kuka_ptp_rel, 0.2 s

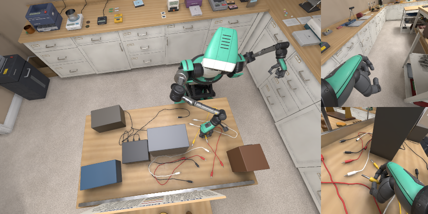R joints 133 26 -109 92 74 -102 155, 638 -148 32, 41 4 -91, 6 -100 -2, 0, tips 17 36 105, 19 57 107, 7 44 68, -10 40 60, -21 40 54. L joints 147 137 -63 132 107 -103 41, 251 453 145, 27 -39 -88, -82 -57 0, 14, tips 17 -26 106, 17 -68 108, 6 -43 74, -10 -40 66, -22 -39 59. Torso joints 104. Base. Camera 857 -451 1110, -43 0 -90, 11 99 -5

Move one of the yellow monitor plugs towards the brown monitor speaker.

R: PTP_REL {A1 0.65, A2 0.68, A3 1.39, A4 4.09, A5 -1.24, A6 2.24, A7 -3.47}
R: GRIP(0.5)
R: SET_index({index_x -0.1, index_y -1.1, index_z -0.6})
R: SET_middle({middle_x 0.0, middle_y 0.0, middle_z -1.4})
R: SET_little({little_x -0.3, little_y 0.2, little_z -1.2})
L: PTP_REL {A1 0.00, A2 -0.02, A3 0.04, A4 0.03, A5 0.03, A6 -0.02, A7 0.05}
